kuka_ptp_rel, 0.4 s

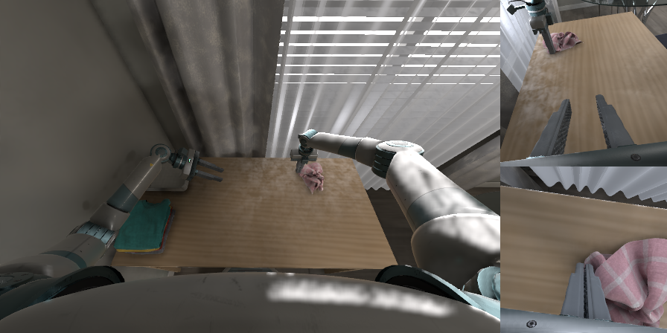R joints 63 29 -97 61 75 -62 39, 675 -283 781, 0 -4 -100, -3 -100 4, 2. L joints 21 35 -26 94 -90 75 -69, 546 139 936, 0 -82 -57, -100 0 0, 40. Torso joints 876. Base. Head 0 54. Camera 129 1 1590, 58 0 -82, 0 -100 0

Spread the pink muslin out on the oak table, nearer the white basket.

R: PTP_REL {A1 5.52, A2 5.39, A3 0.80, A4 11.65, A5 2.13, A6 -4.47, A7 -2.67}
R: GRIP(1.7)
L: PTP_REL {A1 -0.01, A2 -0.01, A3 0.00, A4 -0.08, A5 0.01, A6 -0.01, A7 -0.08}
